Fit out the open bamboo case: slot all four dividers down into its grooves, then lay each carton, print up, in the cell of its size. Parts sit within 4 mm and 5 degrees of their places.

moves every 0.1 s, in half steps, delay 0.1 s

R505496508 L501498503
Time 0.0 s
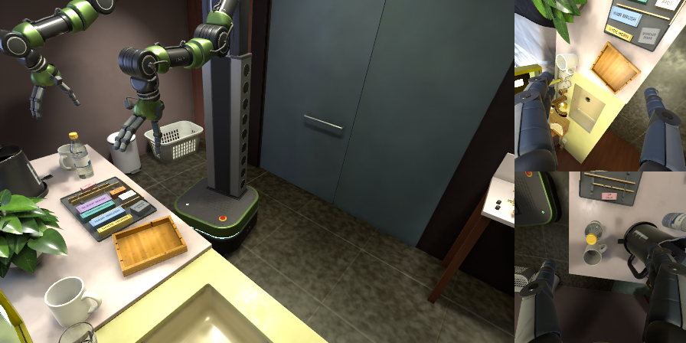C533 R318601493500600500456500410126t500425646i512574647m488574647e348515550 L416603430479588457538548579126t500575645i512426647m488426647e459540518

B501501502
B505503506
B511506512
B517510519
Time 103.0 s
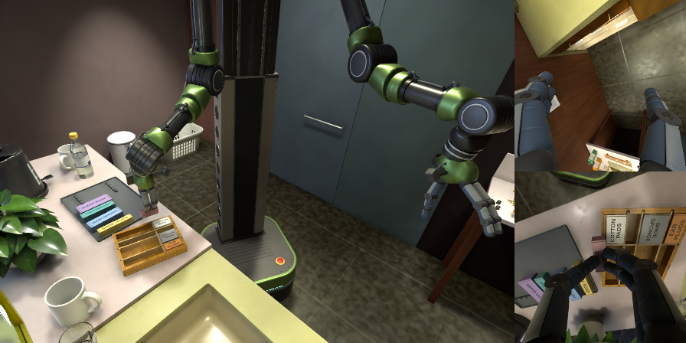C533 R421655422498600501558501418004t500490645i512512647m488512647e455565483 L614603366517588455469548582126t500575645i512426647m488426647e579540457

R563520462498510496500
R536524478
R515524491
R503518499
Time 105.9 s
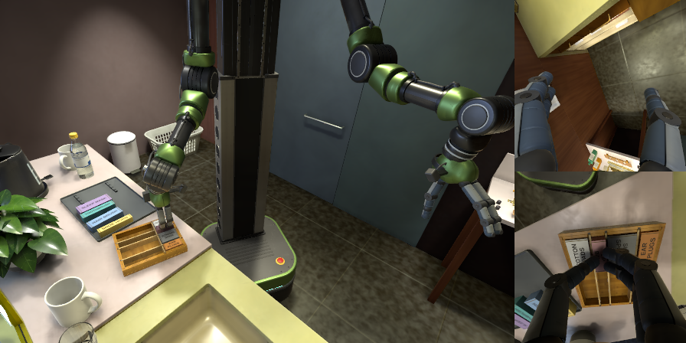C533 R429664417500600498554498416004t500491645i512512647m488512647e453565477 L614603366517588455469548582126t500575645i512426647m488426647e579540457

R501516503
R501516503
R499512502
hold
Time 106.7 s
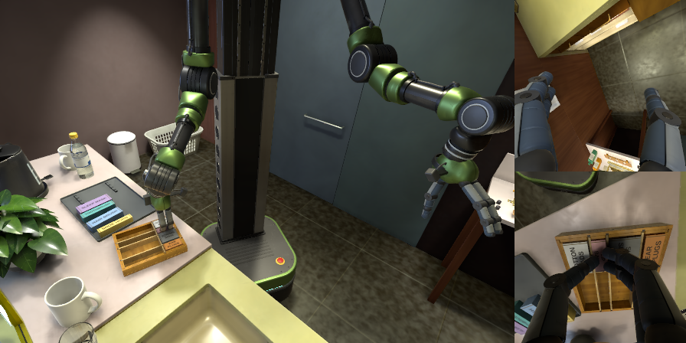C533 R429667417500600498554498416006t500489645i512511646m488512646e453565475 L614603366517588455469548582126t500575645i512426647m488426647e579540457

Rt500494501i500505501
Rt500496501i500504500
R501494503t500496501
R501488503t500496501i500503500
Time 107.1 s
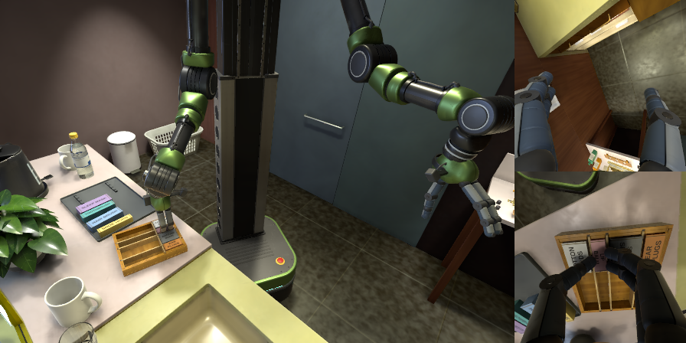C533 R429667417500600498554499416013t500485645i512515646m488515646e453565475 L614603366517588455469548582126t500575645i512426647m488426647e579540457

R501472503t500496501i500501500
R499462502t500494500i500504500m500505500
R491464503500496500500t500495500i500505500m500506500
R477476506500494500500
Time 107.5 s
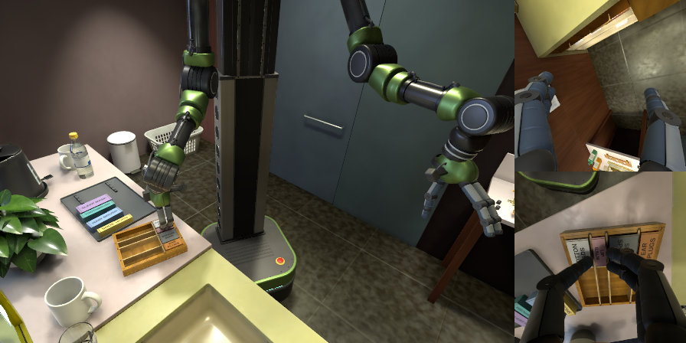C533 R428661417500600498555499417024t500478646i512520646m488520646e454565478 L614603366517588455469548582126t500575645i512426647m488426647e579540457

R454486513500488500500
R430492517500484500500
R409496520500482500500
R395498523502482501500
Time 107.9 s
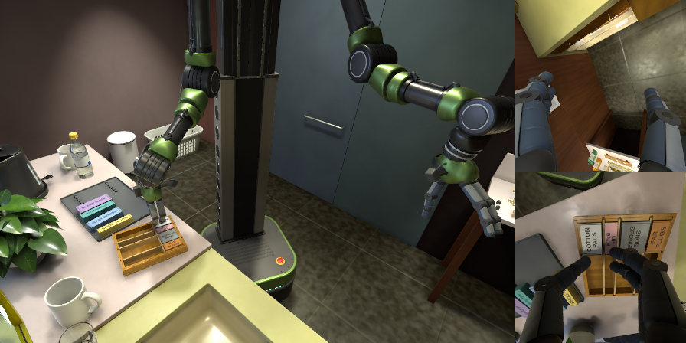C533 R416660420501600498563498422027t500477646i512522646m488521646e454565479 L614603366517588455469548582126t500575645i512426647m488426647e579540457

R387498527502480501500
R385498528502480501500
R385498528502480501500
R386500526501480503500
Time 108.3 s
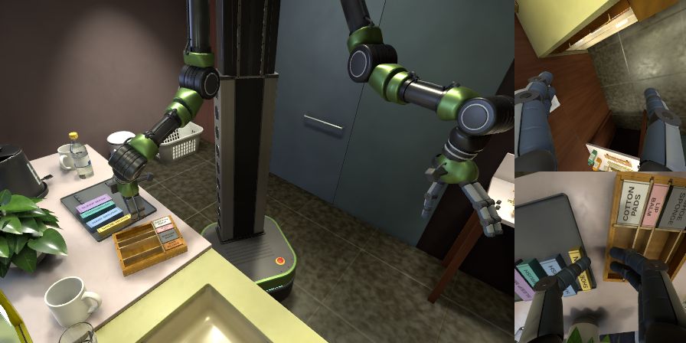C533 R398660423501600499570499429027t500477646i512522646m488521646e452565476 L614603366517588455469548582126t500575645i512426647m488426647e579540457

R388502526501480503500
R396506526501482503500
R413510520501484503500
R435516516501488503500
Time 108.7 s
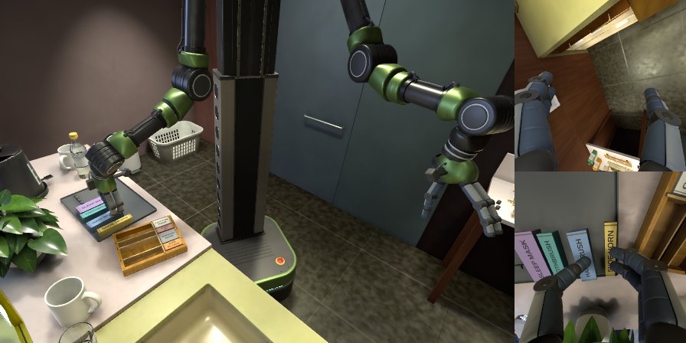C533 R378661428501600500579499438027t500477646i512522646m488521646e447564471 L614603366517588455469548582126t500575645i512426647m488426647e579540457

R463522509501492503500
R483522504
R498516503
hold
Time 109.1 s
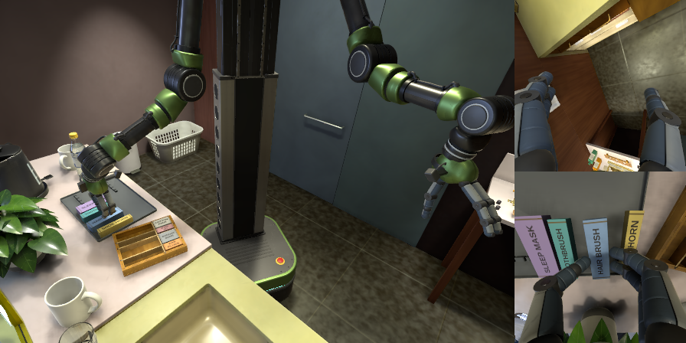C533 R375665428500600500580500440027t500477646i512522646m488521646e443564468 L614603366517588455469548582126t500575645i512426647m488426647e579540457

R501502503500500500500
hold
hold
R501506503
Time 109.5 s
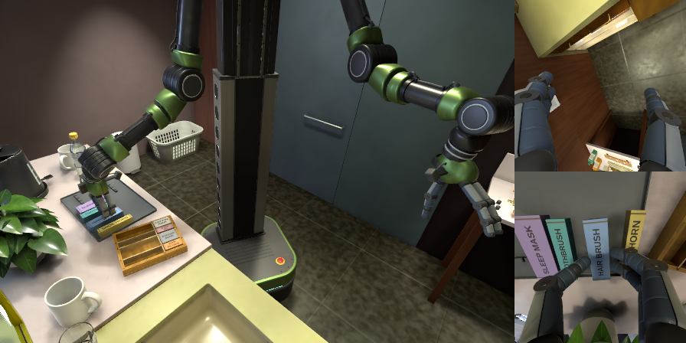C533 R375665428500600500580500440027t500477646i512522646m488521646e443564468 L614603366517588455469548582126t500575645i512426647m488426647e579540457

R502512501
R502516501
R502516501
R499512502
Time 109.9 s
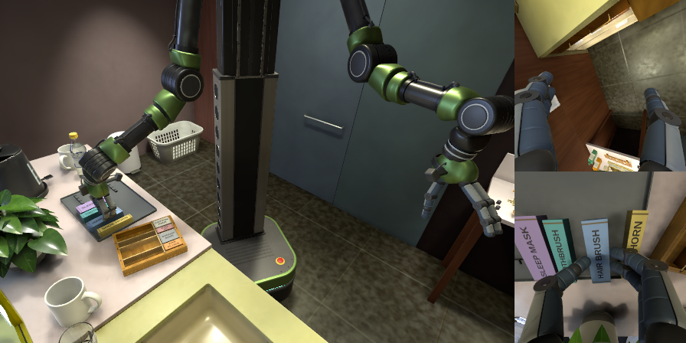C533 R375668428500600500580500440027t500477646i512522646m488521646e441564467 L614603366517588455469548582126t500575645i512426647m488426647e579540457

R499508502
hold
hold
hold
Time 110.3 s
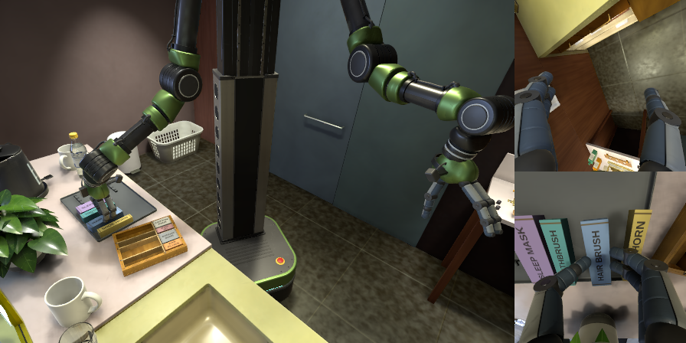C533 R375669428500600500580500440026t500478645i512522646m488521646e441563466 L614603366517588455469548582126t500575645i512426647m488426647e579540457

Rt500504500i500495500m500495500
hold
Rt500504500i500495500m500495500
Rt500505500i500500499m500500499
hold
Rt500504499i500496499m500496499
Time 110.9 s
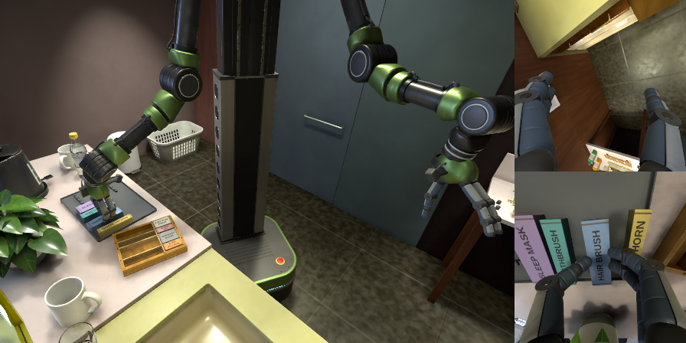C533 R375668428500600500580500440022t500480646i512519647m488519647e441563466 L614603366517588455469548582126t500575645i512426647m488426647e579540457

Rt500507497i500493499m500492499
Rt500510496i500491498m500490498
R502498504
R502490504
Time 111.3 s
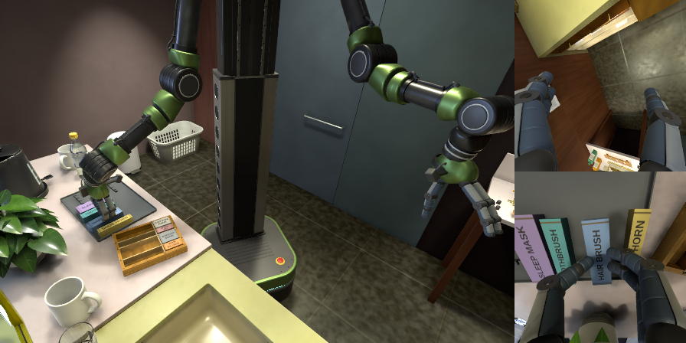C533 R375668428500600500580500440018t500482645i512517646m488517646e441563466 L614603366517588455469548582126t500575645i512426647m488426647e579540457

R502472504
R499448502
R506436499500502500500
R515438495500506500500
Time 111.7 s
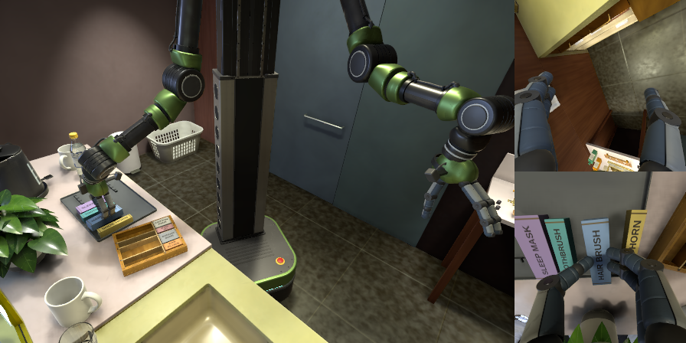C533 R375663428500600500580500440018t500482645i512517646m488517647e445564469 L614603366517588455469548582126t500575645i512426647m488426647e579540457

R533452486500512500500
R553466472500520500500
R575480460500526500500
R593492451500528500500
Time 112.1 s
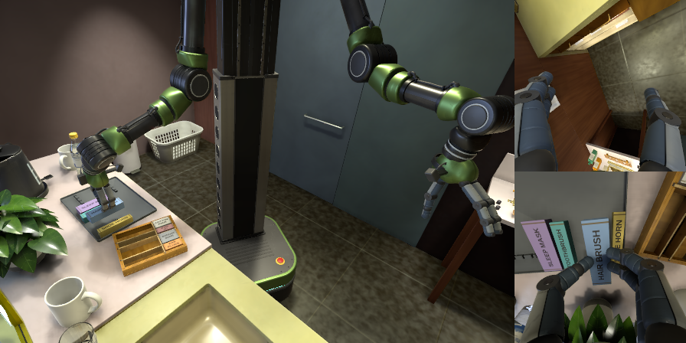C533 R383655424500600500573501432018t500482645i512517646m488517647e448565472 L614603366517588455469548582126t500575645i512426647m488426647e579540457

R600498448500528500500
R600502448498528499500
R590508453498528499500
R571516463499524497500
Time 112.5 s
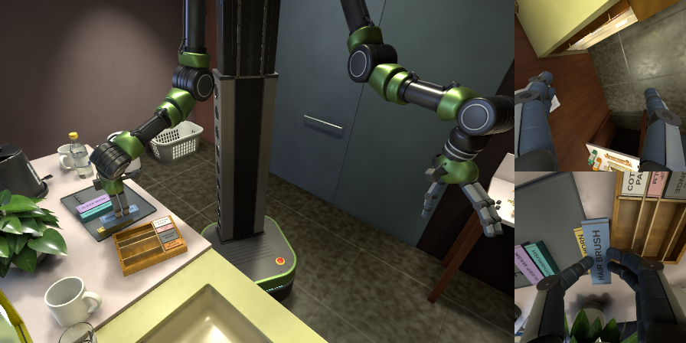C533 R399655416499600500562501422018t500482645i512517646m488517647e449565470 L614603366517588455469548582126t500575645i512426647m488426647e579540457

R547522475499516497500
R524526489
R508522498
R502512501
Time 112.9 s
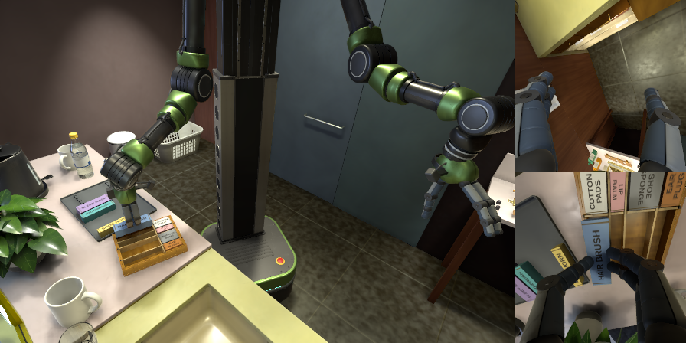C533 R407659412500600500555500416018t500482645i512517646m488517647e448564467 L614603366517588455469548582126t500575645i512426647m488426647e579540457

hold
hold
hold
R499502502503500495500
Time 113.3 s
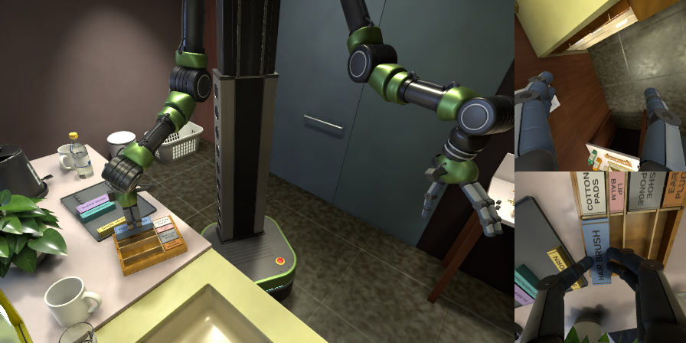C533 R407660412500600500555500416018t500482645i512517646m488517647e448564467 L614603366517588455469548582126t500575645i512426647m488426647e579540457

R497506501504502491500
R497510501
R497510501
R497510501
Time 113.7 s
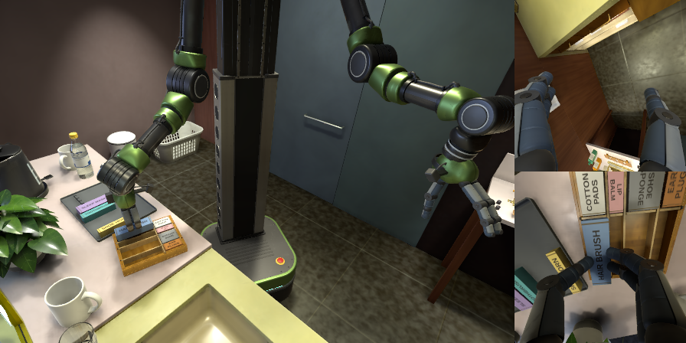C533 R406662411504600502554499416018t500482645i512517646m488517647e447564464 L614603366517588455469548582126t500575645i512426647m488426647e579540457

R496506500
R496504500
R497502501
R499504502498500503500
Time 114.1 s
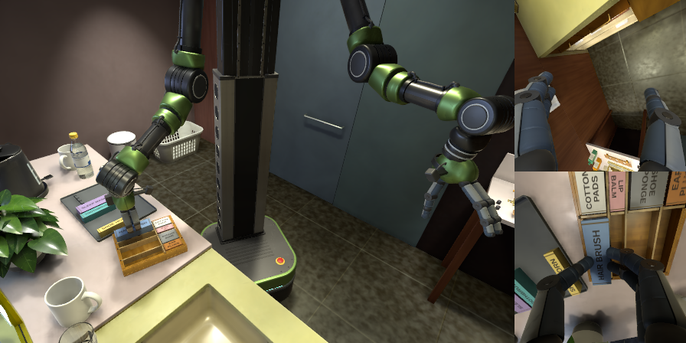C533 R406663411504600502554499416018t500482645i512517646m488517647e446563463 L614603366517588455469548582126t500575645i512426647m488426647e579540457

R501504503497500505500
R503506502496500507500
R505504503496500507500
hold
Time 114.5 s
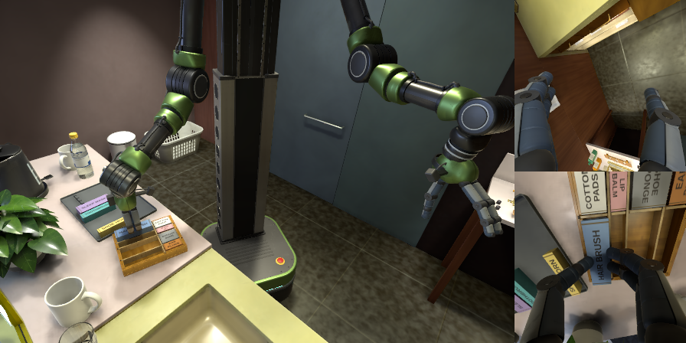C533 R406664411501600500554499416018t500482645i512517646m488517647e447564464 L614603366517588455469548582126t500575645i512426647m488426647e579540457

hold
R501500503
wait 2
R501506503
R501512503
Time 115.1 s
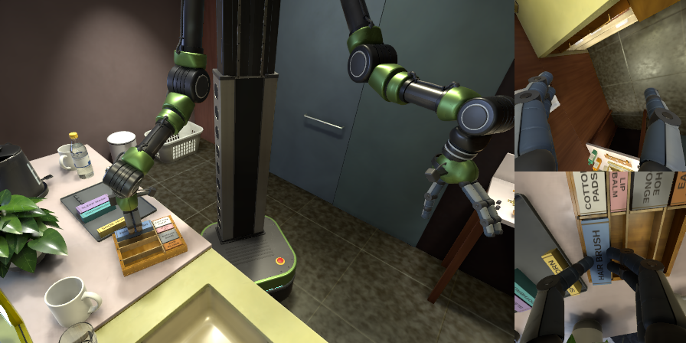C533 R407664411500600499554499416018t500482645i512517646m488517647e447564464 L614603366517588455469548582126t500575645i512426647m488426647e579540457

R501516503
R499514502
R501510503
R499506502t500508497
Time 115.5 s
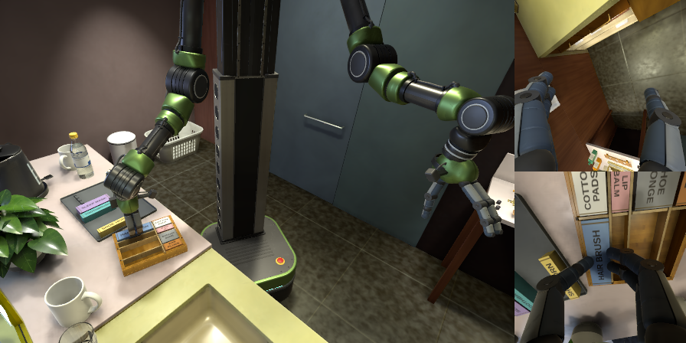C533 R407667412500600499554499416018t500482645i512517646m488517647e446564463 L614603366517588455469548582126t500575645i512426647m488426647e579540457

Rt500505498i500496499m500496499
Rt500500499i500501500m500501500
Rt500496500i500504500m500504500
Rt500495500i500505500m500505500
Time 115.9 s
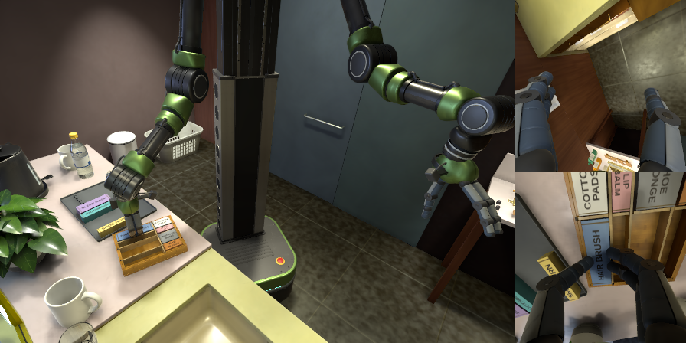C533 R406667412500600499554499416019t500481644i512517646m488517646e446563462 L614603366517588455469548582126t500575645i512426647m488426647e579540457

Rt500495501i500506500m500506500
Ri500503500
R501494503t500496501m500501500
R501486503t500496502i500500501
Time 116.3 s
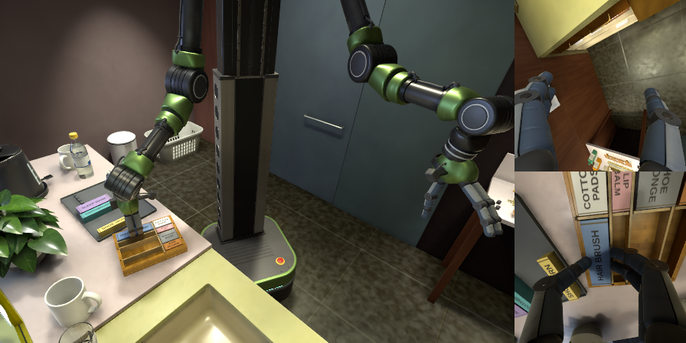C533 R406667411500600499554499416026t500479645i512522646m488522646e446563463 L614603366517588455469548582126t500575645i512426647m488426647e579540457

R501472503
R498462503499498502500t500503500i500497500m500497500
R487464509500494500500t500507500i500494500m500496501
R469474518500486500500t500507499m500496500
